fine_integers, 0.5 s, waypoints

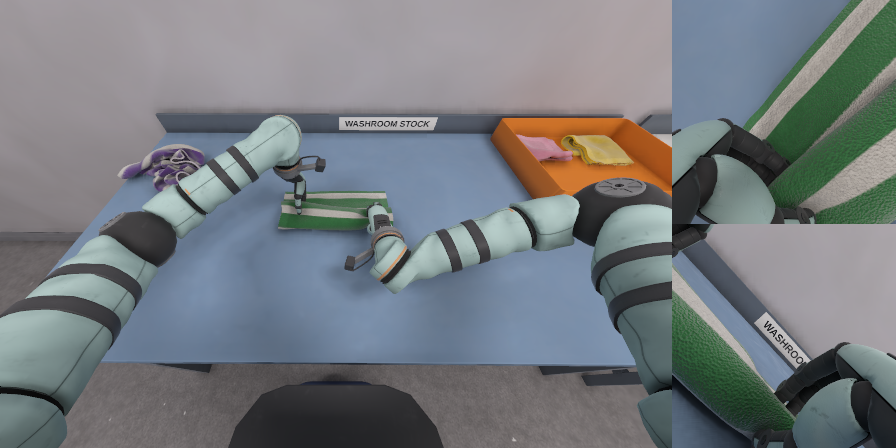R 542 -90 826, 53 0 -85, 85 0 53, 18, tips 13 24 104, 17 55 105, 3 54 105. L 582 94 833, -50 0 -87, -87 0 50, 18, tips 12 -23 105, 18 -54 106, 3 -54 105. Base. Head 0 40. Camera 191 0 1278, 60 0 -80, 0 -100 0
54218,-8964,82639,19016,19114,5478,1785,1329,2417,10449,1748,5475,10537,315,5448,10484,58192,9418,83286,19306,-19269,-5127,1818,1239,-2290,10472,1779,-5368,10584,339,-5369,10520,0,0,0,-3,7002

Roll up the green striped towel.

54248,-8961,82534,19084,19195,5392,1506,1317,2558,10434,1747,5315,10485,322,5259,10395,58182,9385,83436,19583,-19378,-4824,5940,1232,-150,10394,1785,-7593,10500,334,-7545,10496,30,-3,0,-8,7000
